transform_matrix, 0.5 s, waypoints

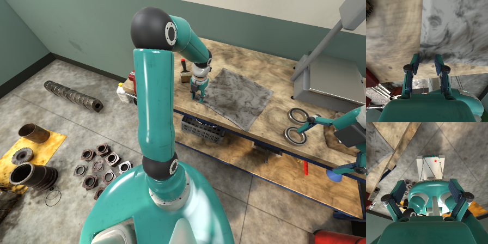R 435 54 263, 0 0 -100, 0 -100 0, 96. L 328 491 17, 0 0 -100, 56 -83 0, 38. Camera 84 62 595, 18 47 -86, 93 -36 0
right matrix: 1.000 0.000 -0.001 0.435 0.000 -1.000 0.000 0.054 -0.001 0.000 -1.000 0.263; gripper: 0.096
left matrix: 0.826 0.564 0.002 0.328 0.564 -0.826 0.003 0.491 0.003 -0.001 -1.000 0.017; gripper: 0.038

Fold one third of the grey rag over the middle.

left matrix: 0.827 0.562 -0.002 0.332 0.562 -0.827 0.004 0.484 0.000 -0.005 -1.000 0.016; gripper: 0.014
